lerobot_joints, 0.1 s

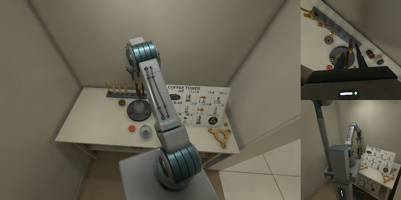R joints -2 55 -7 66 6 60 -24, 712 -11 226, -1 0 -100, 33 -94 0, 36. Torso joints 597. Base. Head -19 52. Camera -5 125 862, 58 -21 -79, -33 -94 0
{"j1.pos": -2.4, "j2.pos": 55.0, "j3.pos": -6.5, "j4.pos": 65.6, "j5.pos": 6.2, "j6.pos": 60.1, "j7.pos": -23.6, "grip.pos": 33, "t1.pos": 596.8, "forward.pos": 0.0, "left.pos": 0.0, "turn_left.pos": 0.0, "pan.pos": -19.4, "tilt.pos": 51.8}

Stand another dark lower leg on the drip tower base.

{"j1.pos": -2.5, "j2.pos": 56.6, "j3.pos": -6.3, "j4.pos": 66.4, "j5.pos": 6.1, "j6.pos": 57.3, "j7.pos": -23.9, "grip.pos": 33, "t1.pos": 596.8, "forward.pos": 0.0, "left.pos": 0.0, "turn_left.pos": 0.0, "pan.pos": -19.3, "tilt.pos": 51.7}
